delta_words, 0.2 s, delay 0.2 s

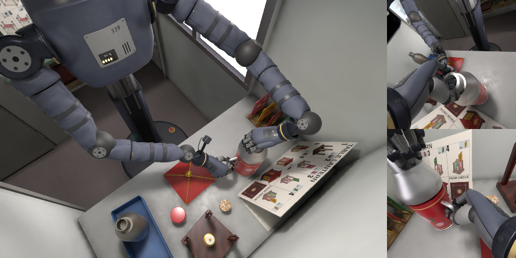R 142 950 317, 63 64 44, 57 0 -82, 0, tips 15 41 125, 23 49 125, 6 49 125, -10 41 60, -22 40 55. L 221 801 339, 0 100 0, 100 0 -5, 50, tips 15 -16 124, 20 -82 125, 4 -80 125, -13 -74 122, -27 -76 109. Base. Camera 1064, -2 89 45, 100 2 0

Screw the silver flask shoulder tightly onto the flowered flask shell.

R right 0 tipaway 0t500504499i499497499m501499499r500500500l501500500 L up 1 away 2 cw 1 close 15t501475495i500517497m501508499r500500500l500500500 B500500500
